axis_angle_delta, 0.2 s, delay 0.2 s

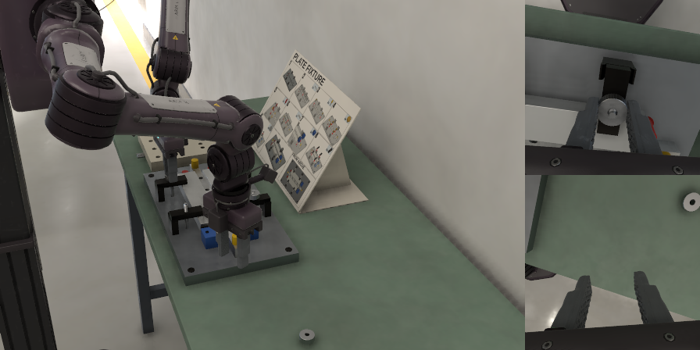R 302 -410 166, 0 0 -100, 44 -90 0, 42. L 284 56 90, 0 -1 -100, -7 100 -1, 27. Base. Camera 3 -1433 963, 28 82 -50, 94 -33 0

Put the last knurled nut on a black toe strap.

right position: 0.0 0.0 0.0
left position: 0.0 0.1 0.1; rotation: 0.06 0.16 -0.98 0.4; gripper: 4.2
base: 0.0 0.0 0.0
